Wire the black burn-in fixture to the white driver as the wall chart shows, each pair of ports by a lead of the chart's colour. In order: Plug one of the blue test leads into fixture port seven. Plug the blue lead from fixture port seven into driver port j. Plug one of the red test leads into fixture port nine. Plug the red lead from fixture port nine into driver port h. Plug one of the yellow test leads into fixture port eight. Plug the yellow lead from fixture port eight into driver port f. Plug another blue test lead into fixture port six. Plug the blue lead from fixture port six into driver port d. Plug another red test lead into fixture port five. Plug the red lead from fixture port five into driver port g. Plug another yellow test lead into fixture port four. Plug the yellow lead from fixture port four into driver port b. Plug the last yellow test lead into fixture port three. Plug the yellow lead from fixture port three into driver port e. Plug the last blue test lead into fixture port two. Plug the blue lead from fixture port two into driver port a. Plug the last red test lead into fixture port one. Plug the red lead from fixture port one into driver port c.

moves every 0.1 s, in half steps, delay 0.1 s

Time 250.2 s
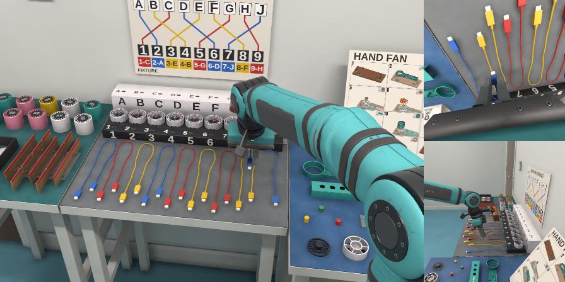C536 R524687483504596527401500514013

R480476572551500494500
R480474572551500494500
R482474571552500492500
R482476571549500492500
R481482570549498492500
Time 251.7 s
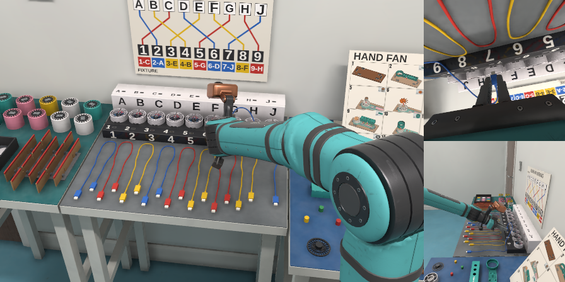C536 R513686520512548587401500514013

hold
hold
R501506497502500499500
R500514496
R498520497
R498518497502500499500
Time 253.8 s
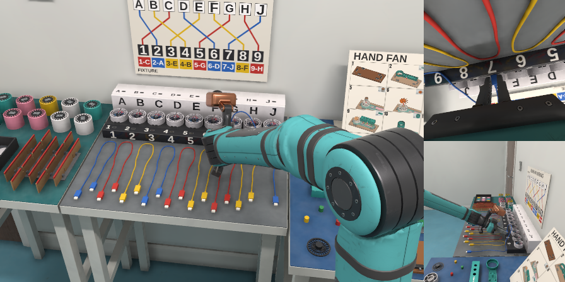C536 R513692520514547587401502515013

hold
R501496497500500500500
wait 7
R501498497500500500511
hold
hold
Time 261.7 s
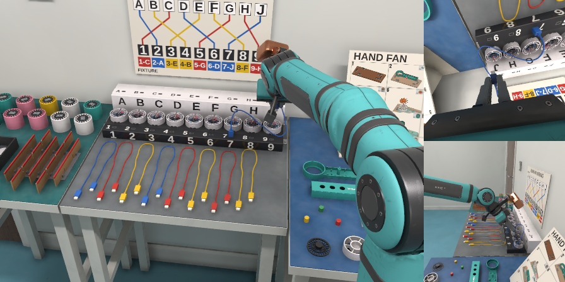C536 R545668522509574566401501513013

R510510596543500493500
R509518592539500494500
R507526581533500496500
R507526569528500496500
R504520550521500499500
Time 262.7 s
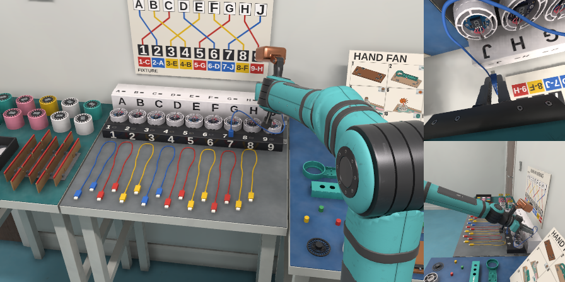C536 R547673546512547587401500514013

R499504498
R499512498
R499518498
R501518497
R501516497
R501514497
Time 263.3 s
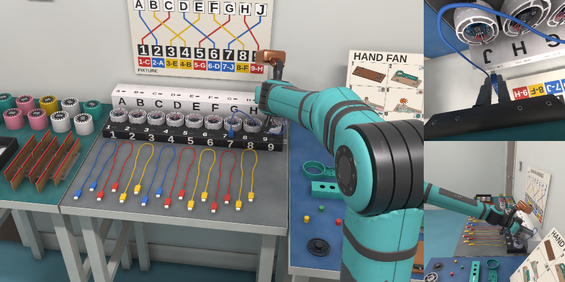C536 R547675546512547587401500514013

R499516498
R499518498
R499524498
R499528498
R500528500
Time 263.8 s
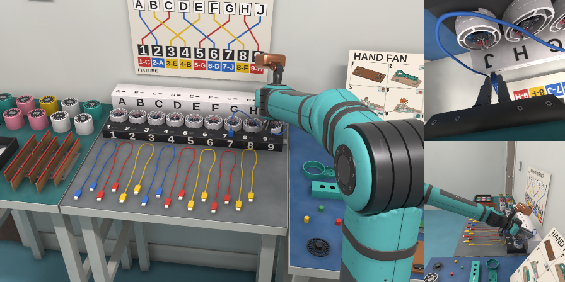C536 R547677546512546588401500514013

hold
hold
hold
hold
R500506500
R500496500
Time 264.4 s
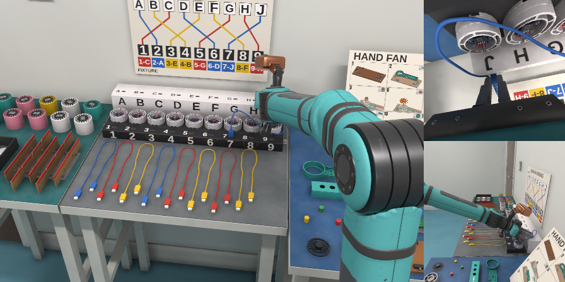C536 R547678546512545588401500514013

R500494500
hold
hold
hold
hold
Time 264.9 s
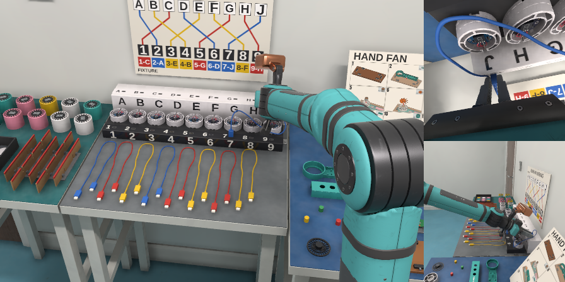C536 R547678546512548587401500514013

R501496497
hold
hold
hold
R499496498500500500511
hold
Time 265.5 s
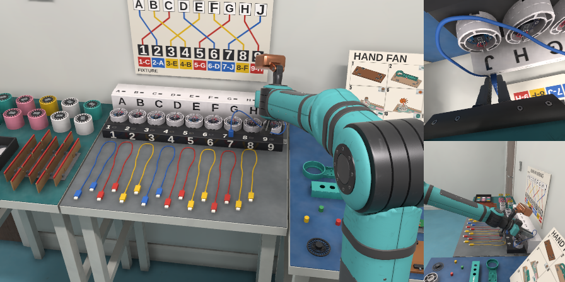C536 R547678546512548587401500514013

hold
hold
R499494491497500499500
R498490478491500501500
R495484463485500503500
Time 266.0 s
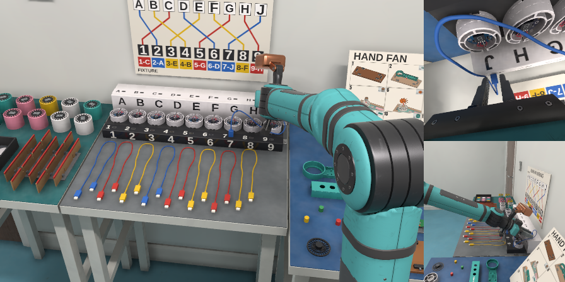C536 R547678546512548587401500514024

R492480448479500504500
R489478435473500503500
R487476425469500503500
R481476412463500505500
R478472400458498508500
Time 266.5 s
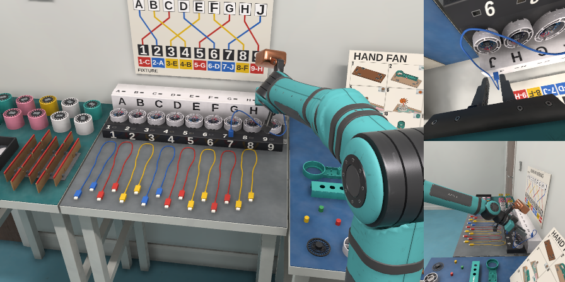C536 R546675535512561578401501515024

R472476390452498510500
R466482389449498509500
R459494393449498509500
R455504401449500509500
R451512406449500509500
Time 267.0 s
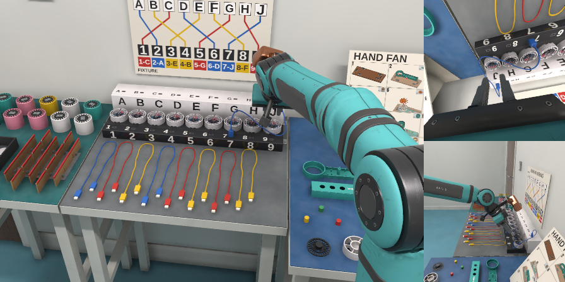C536 R541672515508583556401500514024

R449518409448500508500
R445524412448500508500
R445524414448500508500
R446524413448500508500
R446522413448500508500
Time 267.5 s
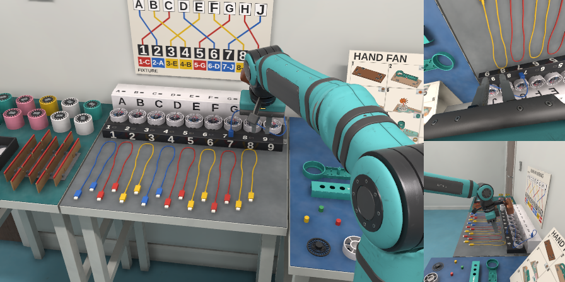C536 R531676498503597525401500513024

R445522412448500508500
R446522413448502508500
R446520413448502508500
R446520413449502506500
R445518414449500506500
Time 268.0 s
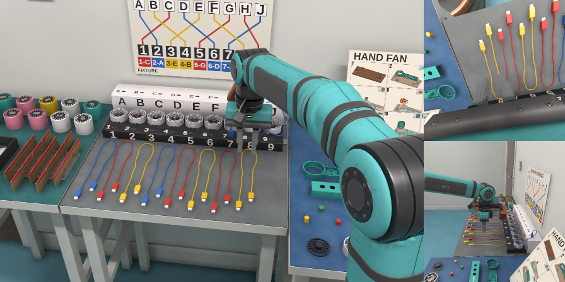C536 R521680481499600491401500513024

R446518413449500506500
R450526418451500508500
R453538423454502506500
R465550442464502504500
R479558464478502502500
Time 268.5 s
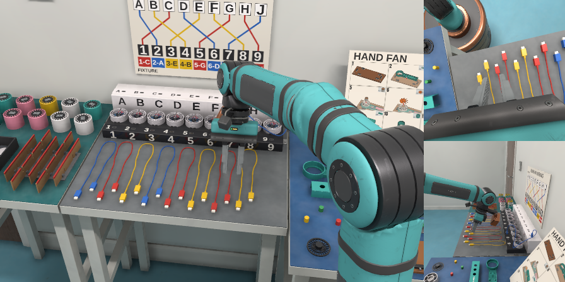C536 R511686465494591460401500513024

R491550482
R497534492
hold
hold
hold
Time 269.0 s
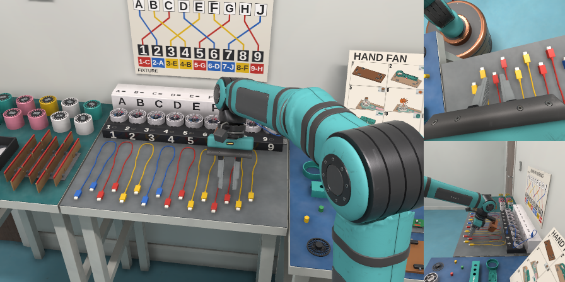C536 R509693462494588454401500514024

R500498500
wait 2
R499516498
R500532500
R500544500
R502540499
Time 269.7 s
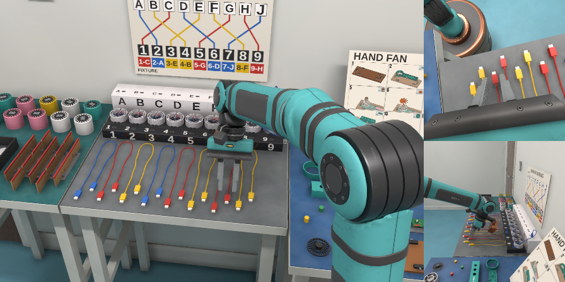C536 R509696462494588454401500514024

R501526497
R501512497
hold
R499500498500500500476
hold
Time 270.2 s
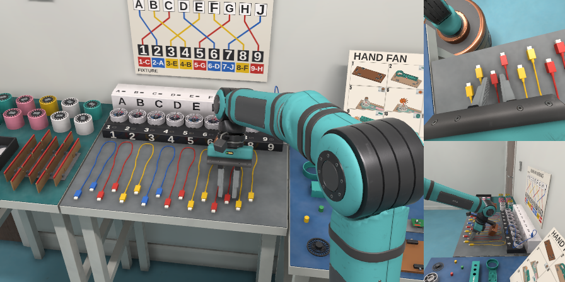C536 R509701462494588454401500514024

hold
hold
R500494500502500499500
R502478506511500498500
R506460513519500497500
R513450525533500496500
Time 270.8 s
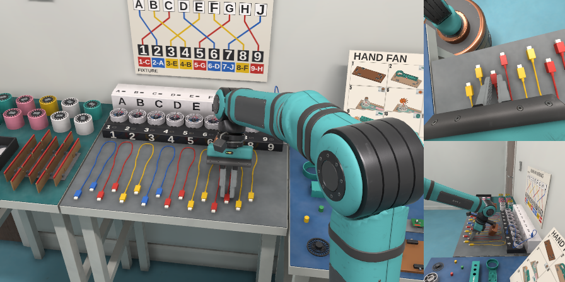C536 R509700463494589454401500514013

R520452535542500495500
R528462544546500494500
R534472549548500493500
R536478553549500492500
R539482553551500491500
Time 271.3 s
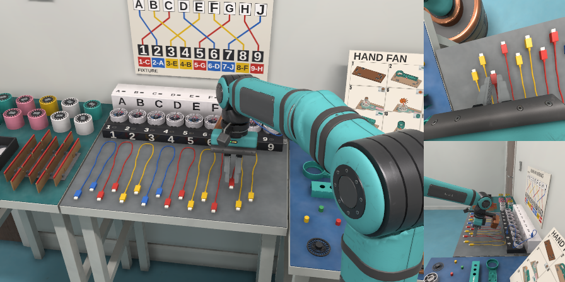C536 R512693469497597478401500514013

R539480553551500491500
R539480553551500491500
R540480555551500491500
R540480555551500491500
R540480555549500492500
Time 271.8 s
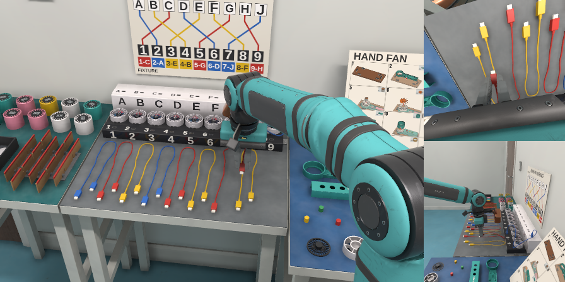C536 R520689480502599511401500514013

R539478553549500492500
R539476553549500492500
R539476553551500491500
R539474553552500492500
R539476553552500492500
